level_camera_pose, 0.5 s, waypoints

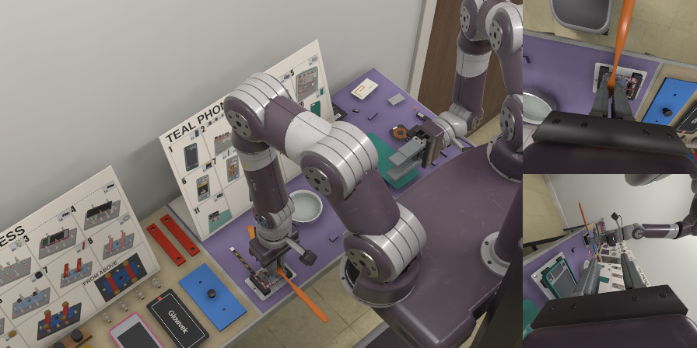R 237 1266 929, -77 1 -64, -1 -100 0, 40. L -27 1364 750, -1 100 1, -77 0 -63, 12. Base. Camera 1401, -3 81 59, 100 4 0
R559817482423501436499400500040 L493841438499600501423500437012 B500500500

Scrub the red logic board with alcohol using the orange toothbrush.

L497842435499600501423500437000
